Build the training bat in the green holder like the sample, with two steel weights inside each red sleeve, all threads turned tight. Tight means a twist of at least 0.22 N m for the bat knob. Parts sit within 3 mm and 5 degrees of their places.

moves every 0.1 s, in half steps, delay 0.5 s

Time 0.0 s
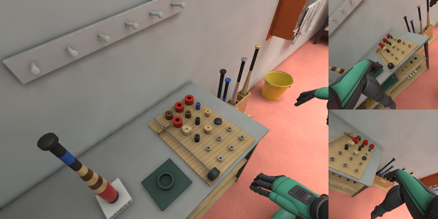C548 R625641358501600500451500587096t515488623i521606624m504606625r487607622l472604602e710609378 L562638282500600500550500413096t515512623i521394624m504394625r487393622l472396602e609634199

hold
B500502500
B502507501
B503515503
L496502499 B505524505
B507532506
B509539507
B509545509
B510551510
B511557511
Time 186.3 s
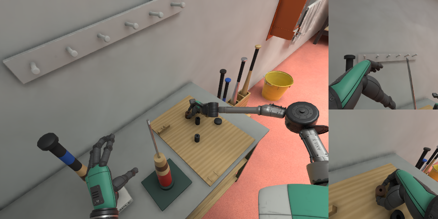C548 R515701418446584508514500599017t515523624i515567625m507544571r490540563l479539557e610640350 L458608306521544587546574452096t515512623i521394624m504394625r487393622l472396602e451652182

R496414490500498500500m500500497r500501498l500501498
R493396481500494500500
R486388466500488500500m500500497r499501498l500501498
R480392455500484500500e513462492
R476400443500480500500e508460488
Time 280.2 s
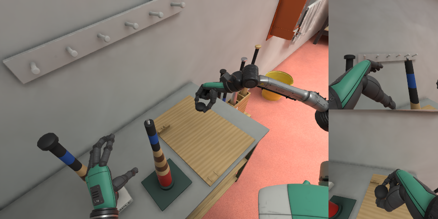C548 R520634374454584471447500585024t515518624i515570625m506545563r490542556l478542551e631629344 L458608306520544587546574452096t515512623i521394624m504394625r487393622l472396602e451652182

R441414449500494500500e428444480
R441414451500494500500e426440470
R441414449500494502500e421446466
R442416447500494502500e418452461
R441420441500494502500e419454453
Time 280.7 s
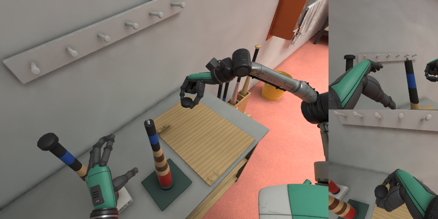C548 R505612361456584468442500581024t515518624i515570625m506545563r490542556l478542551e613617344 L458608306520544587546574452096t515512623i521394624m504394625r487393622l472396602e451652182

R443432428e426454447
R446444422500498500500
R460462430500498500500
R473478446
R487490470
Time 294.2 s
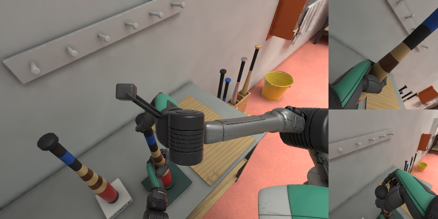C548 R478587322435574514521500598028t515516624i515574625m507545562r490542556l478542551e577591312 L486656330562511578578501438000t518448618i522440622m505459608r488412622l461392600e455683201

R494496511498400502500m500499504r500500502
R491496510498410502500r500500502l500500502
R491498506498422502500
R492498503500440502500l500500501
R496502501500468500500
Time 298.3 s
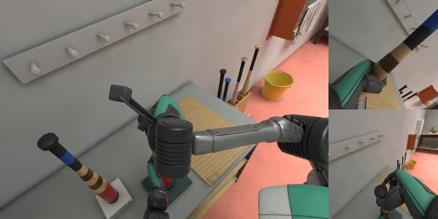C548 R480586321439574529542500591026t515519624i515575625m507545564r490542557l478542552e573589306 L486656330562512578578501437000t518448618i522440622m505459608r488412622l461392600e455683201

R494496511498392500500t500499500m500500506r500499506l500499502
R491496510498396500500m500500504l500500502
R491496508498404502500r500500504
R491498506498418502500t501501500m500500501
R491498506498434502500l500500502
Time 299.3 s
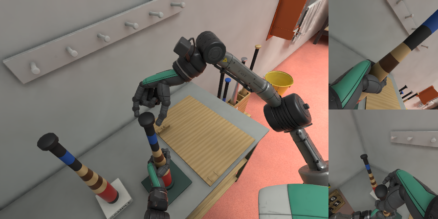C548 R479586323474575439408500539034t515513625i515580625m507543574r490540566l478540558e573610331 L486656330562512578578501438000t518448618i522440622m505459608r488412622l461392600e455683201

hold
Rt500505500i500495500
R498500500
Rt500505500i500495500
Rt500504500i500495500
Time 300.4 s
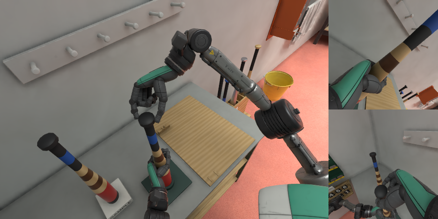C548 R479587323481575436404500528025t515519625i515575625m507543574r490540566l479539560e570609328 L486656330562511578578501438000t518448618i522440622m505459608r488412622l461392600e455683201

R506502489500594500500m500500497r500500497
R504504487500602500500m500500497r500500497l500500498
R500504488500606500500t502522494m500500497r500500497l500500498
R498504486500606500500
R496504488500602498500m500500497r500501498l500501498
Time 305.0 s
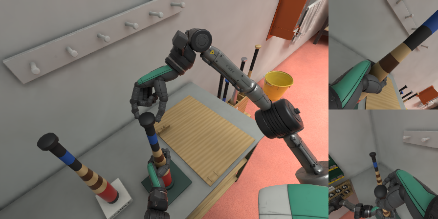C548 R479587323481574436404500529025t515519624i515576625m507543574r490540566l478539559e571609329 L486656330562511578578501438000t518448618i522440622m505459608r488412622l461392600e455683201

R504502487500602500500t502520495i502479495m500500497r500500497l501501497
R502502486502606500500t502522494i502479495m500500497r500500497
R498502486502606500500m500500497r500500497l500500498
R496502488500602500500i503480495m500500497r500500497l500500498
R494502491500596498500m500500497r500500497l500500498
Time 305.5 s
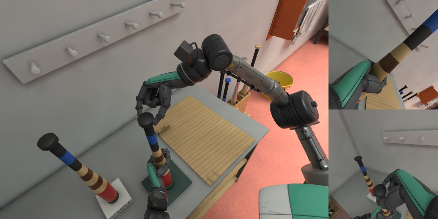C548 R480587323451574455432500574022t515522624i515573625m507543573r490541565l479539558e588604333 L486656330562512578578501438000t518448618i522440622m505459608r488412622l461392600e455683201

R495502493502584498500
R493502493502568498500m500500497r500501497l500501498
R495502497500540498500
R498504500500516498500
Rm500501498r500501499l500501498
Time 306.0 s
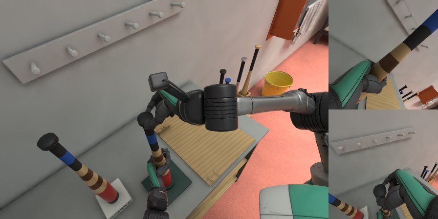C548 R480586322433574510515500599021t515522624i515572625m507543568r490540560l479540555e579589312 L486656330562512578578501437000t518448618i522439622m505459608r488412622l461392600e455683201

Lm500504498
hold
Rt502514498i502488498
Rt500502500i500498500m500500501l500500501
R498504502498490498500t500499500i500501500
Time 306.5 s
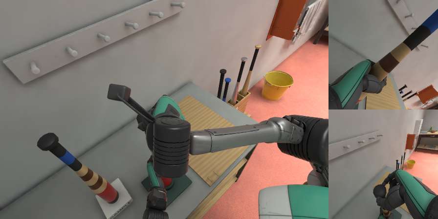C548 R480586321442574535552500586021t514522624i515572625m507544564r490541557l478541552e568589300 L486656330562512577578500437000t518448618i522439622m505459608r488412622l461392600e455682201

R499504504498468498500t500499500i500502500
R499504508498444498500t500499500i500502500
R504502512498424500500t500499500i500503500
R504500512498410500500t500495500i500506500m500499503r500499502l500500501
R502500510500400498500i500505500m500499506r500497503l501497503e569546598
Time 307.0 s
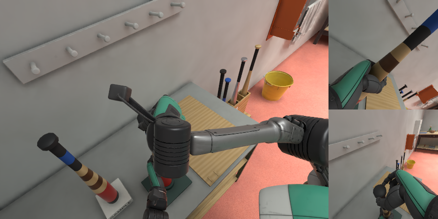C548 R480586321442574535551500586024t515520625i515572625m507544563r490542557l478542551e569589301 L486656330562512577578500437000t518448618i522439622m505458608r488412622l461392600e455682201

R498500511500394498500t500496499m500499507r500499506l501499503
R493498509498392500500t500499500m500500506r500500504l501497504
R492496512498394500500m500500504r500499503
R492496512498400500500r500500502l501499503
R489496508498408502500m500500502r500500502
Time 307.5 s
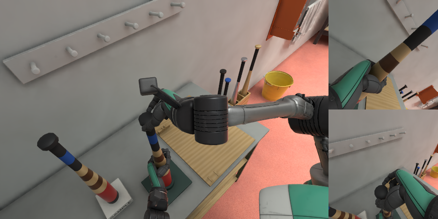C548 R480587322433574497496500600031t515515625i515578625m507544566r490541558l478542552e586594323 L487656330562512578578501438000t518448618i522439622m505459608r488412622l461392600e455683201

R488498504498420502500r500500502
R492498503498440502500r500500502l500500501
R496500501500468500500
Rl500500501
Rl500501501
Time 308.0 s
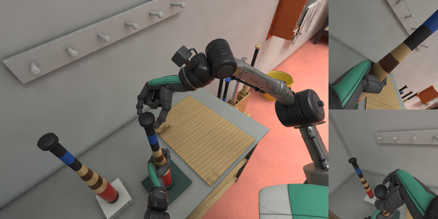C548 R480587323461575446420501559034t514513625i515580625m507543573r490540564l479538557e580609334 L486656330562512578578501438000t518448618i522439622m505459608r488412622l461392600e455683201

hold
hold
Rt500502500i500498500
Rt500505500i500495500
hold
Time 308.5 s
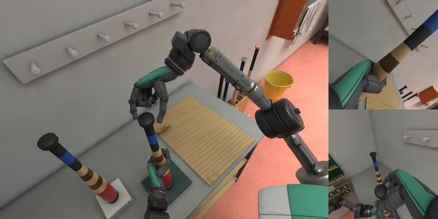C548 R479587323482574436404500528034t514513625i515580625m507543575r490540566l479538559e571609329 L486656330562511578578501438000t518448618i522439622m505459608r488412622l461392600e455683201

R500500498t500505500i500495500
Rt500504500i501500500
R500500500500506500500t500504500i500501500
R502500500500526500500t500505500
R506500497500548500500
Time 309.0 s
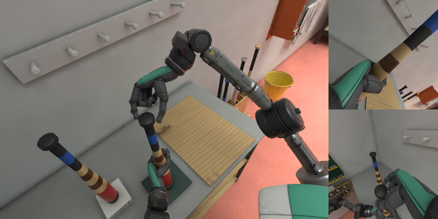C548 R479587323481575436404500528028t515516625i515576625m507543575r490540566l479539560e571609329 L486656330562511578578501438000t518448618i522439622m505459608r488412622l461392600e455683201

R509502494500570500500t501507499i501492499m500500499r500500499l500500499
R509502490500584500500t502514497i502484497m500500497r500500497l500500497
R506502489500594500500t502518495i502480496
R504502487500602500500t502520494i502480495m500500497r500500497l501500497e533432452
R502502486502606500500m500500497r500500497
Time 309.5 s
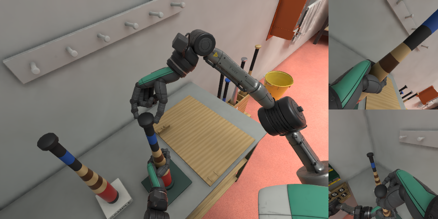C548 R479587323471575440410500544023t514522625i515577625m507543575r490540566l479539560e577609333 L486656330562511578578501438000t518448618i522439622m505459608r488412622l461392600e455683201

R500502486502606500500t503520495m500500497r500500497l501501498
R496502488502602500500m500500497r500500497l500500498
R494502491502596498500
R495502493500582498500i502482496m500500497r500501497l500500498
R493502493500568500500e414508419
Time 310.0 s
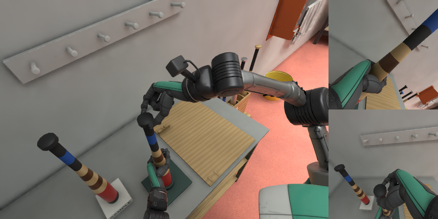C548 R480587322436574481471500596021t514523624i515573625m507543570r491540562l479539556e589597326 L486656330562511578578501438000t518448618i522439622m505458608r488412622l461392600e455683201

R496502499500542500500m500500497l500501498e439514453
Rm500501498r499501499
R500502502500504498500
hold
Rm500501499r500501499l500501499
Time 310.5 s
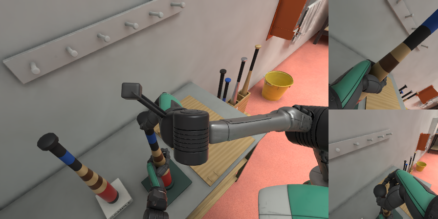C548 R480586321440574530545500589021t514522624i515573625m507543566r491541558l479540553e571589303 L486656330562512577578500437000t518448618i522439622m505458608r488412622l461392600e455683202

Rt502516496i502486497
Rt501505499i501495499l501500500
R500502502500494498500t500499500i500501500m500499501r500499501l500499501
R503500504500474498500t500499500i500502500
R503500506498452498500t500499500i500502500
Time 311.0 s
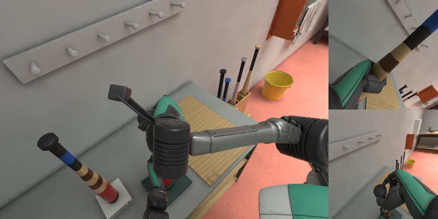C548 R480587321442574535552500585022t514522624i515573625m507545564r490542557l478541551e567590300 L486656330562512577578501437000t518448618i522439622m505458608r488412622l461392600e455682201

R506502509498430498500t500499500i500503500
R504502512498414498500t501495500i500505500m500500501r500500501l501500501
R502500512498402498500t501494500m500499505r500500503
R498498511498396498500m500499507r500499503l501499505
R496498511498392500500t500499500m500500506r500499506l500499504
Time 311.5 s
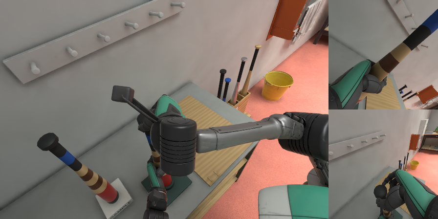C548 R480587321438574526538499593026t514518624i515575625m507544564r490541557l478540552e573590307 L486656330562512577578501437000t518448618i522439622m505459608r488412622l461392600e455683201

R494498511498392500500m500501505
R492498512498398502500r500501503l500500502
R489496508498404502500r500500502
R491498506498418502500r500500502l500500502
R490498504500432500500
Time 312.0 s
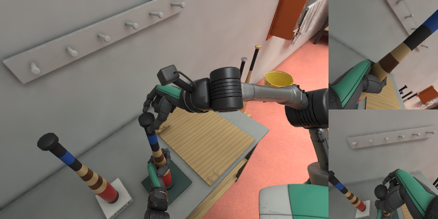C548 R480587322440575471457500590034t515513624i515580625m507543571r490540561l479539556e587601330 L486656330562512578578501438000t518448618i522439622m505459608r488412622l461392600e455683201

R494500503500460500500
Rl501500501
hold
hold
R500500500500500500500
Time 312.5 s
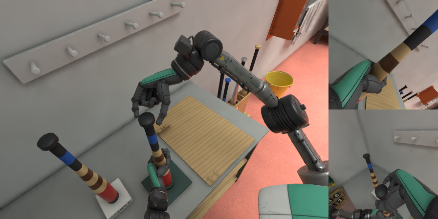C548 R479587323477574437406500535034t515513624i515580625m507544574r490540566l478539559e573610331 L486656330562511578578501438000t518448618i522439622m505459608r488412622l461392600e455683201

hold
hold
hold
Rt500505500i500495500
hold
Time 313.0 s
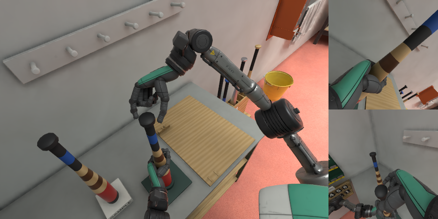C548 R479587323481574436404500528034t515513624i515580625m507544574r490540566l479539559e571610329 L486656330562511578578501438000t518448618i522439622m505459608r488412622l461392600e455683201

Rt500505500
Rt500504500i500501500
R500500500500502500500t500504500
R502500500500506500500t500504500
R504500499500524500500t500504500
R506500497500548500500t500504500
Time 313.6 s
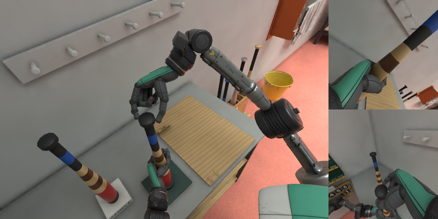C548 R479587323481574436404500528027t515518624i515576625m507544574r490540566l479539559e571610329 L486656330562511578578501438000t518448618i522439622m505459608r488412622l461392600e455683201

R507502495502570500500i501495500
R509502490502584500500t501510498i501487499m500500498r500501498l500500498
R506502489500596500500t502518495i502480496m500500497r500500497
R504502487500602500500t503520494i502480496m500500497r500500497l500500497
R502502488500606500500t503522494i502479495m500500497r500500497
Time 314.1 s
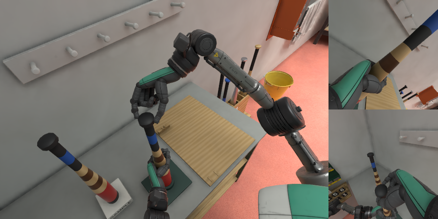C548 R479587323471574440410500544024t515523624i515578625m507544574r490540566l479539559e577610333 L486656330562511578578501438000t518448618i522439622m505459608r488412622l461392600e455683201

R500502488500606500500m500500497r500500497l501501498e469428410
R496502488502602500500m500500497r500500497l501501498
R494502491502594498500m500500497r500500497l500501498
R494502491500582498500
R495502495500568498500i503481496m500500497r500501497l500500498
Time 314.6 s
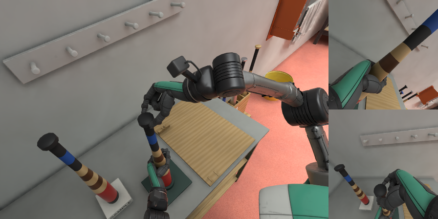C548 R480587322436574481471500596021t514524624i515575625m507544570r490540562l479539556e587598328 L486656330562512578578501438000t518448618i522439622m505458608r488412622l461392600e455683201

R497502496500542500500
Rm500501497l500501498
R501502504500504498500r499501499
hold
hold
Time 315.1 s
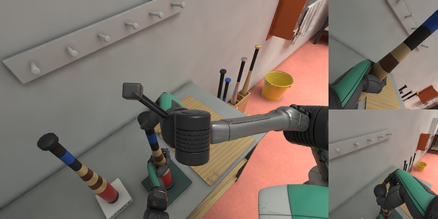C548 R480586321440574530545500589021t514523624i514574625m507544565r491540558l479541553e571589303 L486656330562512577578501437000t518448618i522439622m505458608r488412622l461392600e455683202

Rt502517496i502485497r500501499
R498504502498494498500t501506499i501495499r500501500
R499504506498476498500t500499500i500501500r500499500
R501502508498452498500t500499500i500502500r500499500
R504502512498430500500t499500500i500503500
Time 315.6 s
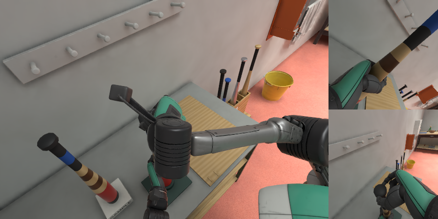C548 R480586321442574535552500586021t515523624i515574625m507545563r490542557l478542552e568590300 L486656330562512577578501437000t518448618i522439622m505458608r488412622l461392600e455683202

R504502512498414500500t499500500i500503500
R502502512498402498500t500495499i500505500m500499502r500500502l500499501
R498500512500396498500t500493499m500499506r500499504l500500503
R496498511500392500500i500501501r500499503l500499504
R494498511500392500500t500498500m500500506r500499506
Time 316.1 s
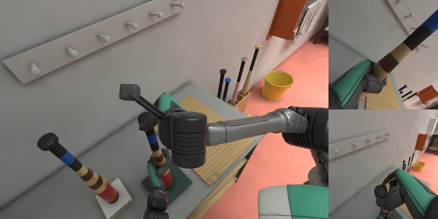C548 R480587322435574517525500597027t515519625i515576625m507545563r490541556l478542551e577590312 L487656330562512577578501437000t518448618i522439622m505459608r488412622l461392600e455683201

R492496512498398500500m499500506l501498504
R489496510498404500500r500500504
R491498506498416500500l501499503
R490500504498432502500i500501499m500500501r500500502l500500502
R494500501498460502500
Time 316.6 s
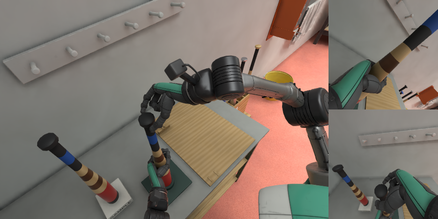C548 R480587322447575461441500581035t515512624i515580626m507544569r490540561l478541555e587604333 L487656330562512578578501438000t518448618i522439622m505459608r488412622l461392600e455683201

hold
hold
hold
hold
hold
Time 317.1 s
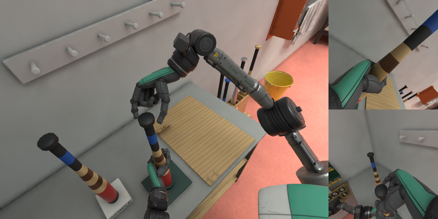C548 R479587323481574436404500529034t515513624i515580625m506544574r490540566l479539559e571610330 L486656330562511578578501438000t518448618i522439622m505459608r488412622l461392600e455683201

R498500500t500506500i500495500
hold
R498500500i500495500
Rt500503500i500496500
Rt500503500i500501500
R500500500502506500500t500503500
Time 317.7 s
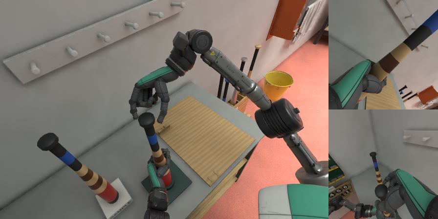C548 R479587323481574436404500528033t515514624i515579625m506544574r490540566l478539560e571610329 L486656330562511578578501438000t518448618i522439622m505459608r488412622l461392600e455683201

R502500500502526500500t500503500
R506500497500548500500t500504500
R509502494500570500500i500495500
R509502492500584500500t501511498i501487498m500500498r500500498l500500498
R506502489500596500500t502518495i502480496m500500497r500500497l501500497e560448482
R504502487500602500500t502520495i502481496m500500497r500500497
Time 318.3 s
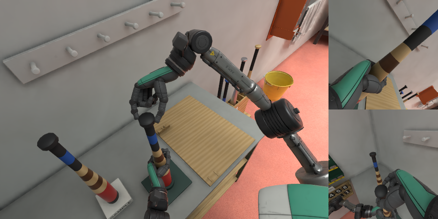C548 R479587323479575437405500531025t515520624i515577625m506544574r490540566l478539560e573610331 L486656330562511578578501438000t518448618i522439622m505459608r488412622l461392600e455683201

R502502486500606500500t502521495i502480496m500500497r500500497l501501497
R500502488500606500500m500500497r500500497
R496502488502602498500m500500497r500500497l500500498
R494502491502594498500t503522494m500500497r500500497l500500498
R492504491500582498500
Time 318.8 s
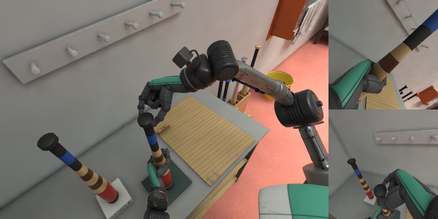C548 R480587323443574464447500585021t514523624i515574625m506544571r490540564l479539557e589601331 L486656330562511578578501438000t518448618i522439622m505459608r488412622l461392600e455683201

R495502495500568500500t503521495m500500497r500501497l500501498
R497502496500542500500
Rm500501497l500501498
R500502502500504498500t503522494r499501499
hold
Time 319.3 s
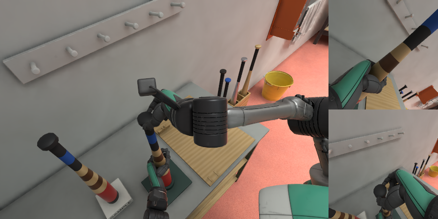C548 R480587321436574520529500596021t514522624i515573625m506544567r490540559l479540554e574589307 L486656330562512577578501437000t518448618i522439622m505458608r488412622l461392600e455683201

hold
Rt502517496i502486497r500501500
R498504502498494498500t501506499i501495499
R501504506498474498500t500499500i500501500r500499500
R501502508498452498500t500499500r500499500
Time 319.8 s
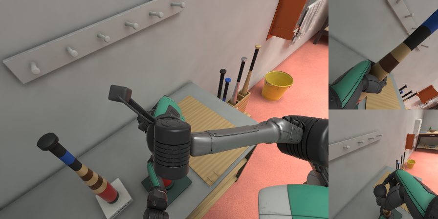C548 R480587321442574535552500585022t514522624i514573625m506545563r490541557l478541551e568590300 L486656330562512577578501437000t518448618i522439622m505458608r488412622l461392600e455683201

R504502512498430498500t500499500i500502500
R502502512498414498500t500499500i500503500
R502502512498402498500t499495500i500506500m500499502r500500501l500499501
R500500510498396498500t499494499i500504500m500499506r500500504l501498503
R496498511500392500500t500496500m500498507r500499504l501499505
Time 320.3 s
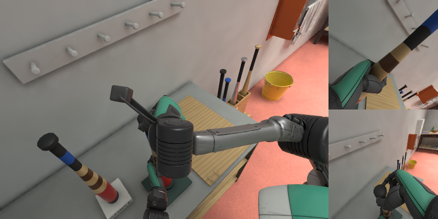C548 R480587321439574529542500591025t515519624i514574625m506545563r490541557l478541551e574589307 L486656330562512577578501437000t518448618i522439622m505458608r488412622l461392600e455683201

R494496511500392500500t501499500m500499507r500500506l500499504
R492496512498398500500i501501500m500500505
R489498510498404500500m500501504r500501503l500500502
R489500506498416502500r500500502
R490498504498432502500r500500502l501500502
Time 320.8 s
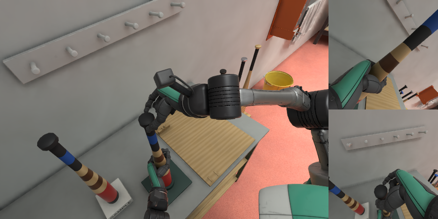C548 R480587322438575477466500594033t514513624i514580625m506544567r490540559l479540553e588601330 L486656330562512578578501438000t518448618i522439622m505459608r488412622l461392600e455683201

R494500501498460502500
Rl500500502
Rl500500501
hold
hold
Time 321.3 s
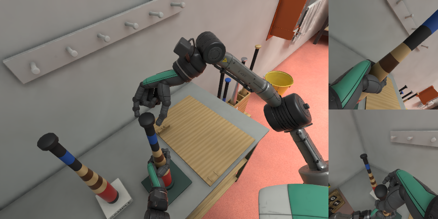C548 R479587323474574438408500539034t515513624i515580625m506544574r490540565l478539558e573610331 L486656330562511578578501438000t518448618i522439622m505459608r488412622l461392600e455683201

hold
hold
Rt500502500i500498500
R500498502t500505500i500495500
hold
